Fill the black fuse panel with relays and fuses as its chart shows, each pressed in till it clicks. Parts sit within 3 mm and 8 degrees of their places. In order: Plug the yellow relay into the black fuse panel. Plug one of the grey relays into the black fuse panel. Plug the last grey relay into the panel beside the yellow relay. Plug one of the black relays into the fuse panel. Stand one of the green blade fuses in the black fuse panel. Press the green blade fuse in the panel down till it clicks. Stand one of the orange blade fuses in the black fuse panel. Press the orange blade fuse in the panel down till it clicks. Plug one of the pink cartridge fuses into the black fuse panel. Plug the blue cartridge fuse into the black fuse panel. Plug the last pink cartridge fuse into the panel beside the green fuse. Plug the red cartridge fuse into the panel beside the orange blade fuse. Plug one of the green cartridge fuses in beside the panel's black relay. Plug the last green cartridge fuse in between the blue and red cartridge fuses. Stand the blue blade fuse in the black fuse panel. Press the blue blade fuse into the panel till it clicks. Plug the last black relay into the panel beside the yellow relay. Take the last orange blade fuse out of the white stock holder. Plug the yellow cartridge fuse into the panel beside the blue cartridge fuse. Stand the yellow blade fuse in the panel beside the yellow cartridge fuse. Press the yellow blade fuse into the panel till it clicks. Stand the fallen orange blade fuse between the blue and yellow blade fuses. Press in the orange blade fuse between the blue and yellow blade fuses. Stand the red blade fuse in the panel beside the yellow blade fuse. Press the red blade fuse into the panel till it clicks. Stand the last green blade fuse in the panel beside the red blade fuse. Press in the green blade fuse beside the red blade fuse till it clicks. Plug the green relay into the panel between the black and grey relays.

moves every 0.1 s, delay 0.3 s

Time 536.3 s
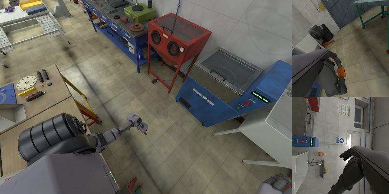C561 R626626215595530498518449584096t515488623i526605624m505606625r484606622l460602603e552625116 L491751292500600500415500553015t516475609i522436610m505455564r488458557l472461553e429657257

L486450499499508500500t500497498
L486450499499508500500
L486450499499507500500
L486452499499507500500
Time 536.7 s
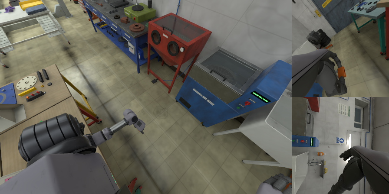C561 R626626215595530498518448584096t515488623i526605624m505606625r484606622l460602603e552625116 L484727292501600501422500562015t516475609i522436610m505455564r488458557l472461553e416654255

L486454499499507500500
L489462499499506500500
L492471499499504500500
L496484499
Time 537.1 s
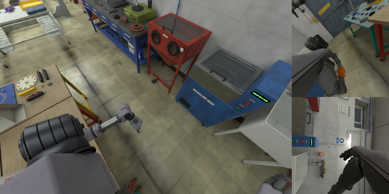C561 R626626215595530498518449584096t515488623i526605624m505606625r484606622l460602603e552625116 L479709291501600501428500569014t515474608i522435610m505455564r488458557l472461553e403649259

L498494500
hold
L500500500500501501500
hold
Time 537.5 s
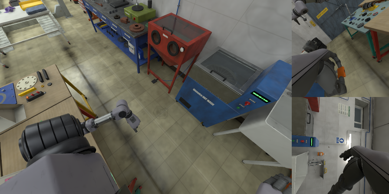C561 R626626215595530498518448584096t515488623i526605624m505606625r484606622l460602603e552625116 L476696291501600500432501574014t515474608i522435610m505455564r488458557l472461553e394643267

L500500500500500500500
hold
hold
hold
